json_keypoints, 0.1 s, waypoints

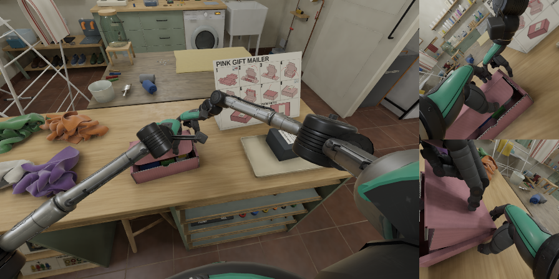R 593 -100 54, -11 24 -96, 69 72 10, 73, tips 15 3 124, 23 91 126, 6 90 125, -10 40 66, -21 39 60. L 507 -54 123, 22 -7 -97, -94 26 -23, 62, tips 15 -8 125, 24 -85 125, 6 -85 126, -10 -41 66, -21 -39 59. Base. Head -19 46. Camera 87 -26 573, 64 -23 -73, -32 -95 1
{"right": {"points": [606.3, -129.1, 169.8, 561.0, -133.7, 49.5, 624.8, -66.9, 58.7], "thumb": [15.2, 2.6, 124.5], "index": [23.1, 90.6, 125.9], "middle": [5.9, 90.4, 125.1], "ring": [-9.7, 40.2, 66.4], "little": [-20.8, 39.4, 59.6]}, "left": {"points": [481.2, -46.1, 239.4, 468.6, -43.7, 113.3, 545.4, -65.2, 131.8], "thumb": [14.6, -8.5, 124.7], "index": [23.5, -85.4, 125.4], "middle": [5.8, -85.4, 125.5], "ring": [-10.4, -40.8, 65.6], "little": [-21.3, -39.2, 59.3]}, "base": [0.0, 0.0, 0.000], "head": [-0.328, 0.798]}

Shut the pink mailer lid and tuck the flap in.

{"right": {"points": [605.7, -128.6, 169.5, 561.1, -133.6, 48.9, 624.5, -66.7, 58.3], "thumb": [15.3, 3.0, 124.5], "index": [23.8, 89.6, 125.2], "middle": [5.8, 90.5, 125.1], "ring": [-9.8, 41.0, 66.0], "little": [-21.0, 39.5, 58.7]}, "left": {"points": [480.3, -44.9, 231.8, 470.6, -43.2, 106.1, 543.4, -63.5, 124.2], "thumb": [13.1, -13.0, 124.8], "index": [23.0, -85.5, 125.5], "middle": [5.8, -85.5, 125.6], "little": [-20.9, -39.3, 59.4]}, "base": [-0.2, 0.1, 0.000], "head": [-0.327, 0.798]}
